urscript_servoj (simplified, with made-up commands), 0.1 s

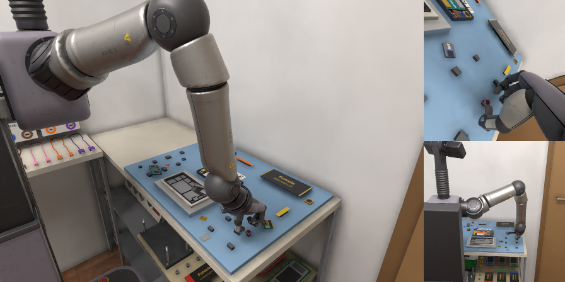R joints 133 56 -32 107 -68 29 5, 340 -420 34, 0 0 -100, 100 4 0, 14, tips 14 21 91, 14 58 91, 5 36 63, -8 34 56. Torso joints 795. Base. Camera -28 -756 486, 56 72 -40, 78 -62 -2
servoj([2.3235, 0.9780, -0.5525, 1.8694, -1.1895, 0.5136, 0.0820])
rq_move(211)
set_thumb([0.014, 0.021, 0.091])
set_index([0.014, 0.058, 0.091])
set_middle([0.005, 0.036, 0.063])
set_ring([-0.008, 0.034, 0.056])
set_torso([0.795])
set_base([0.000, 0.000, 0.0000])

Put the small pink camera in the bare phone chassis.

servoj([2.2948, 0.9901, -0.5247, 1.8583, -1.1435, 0.5119, 0.0579])
set_middle([0.006, 0.036, 0.062])
set_ring([-0.008, 0.034, 0.055])
set_base([0.000, 0.000, 0.0001])
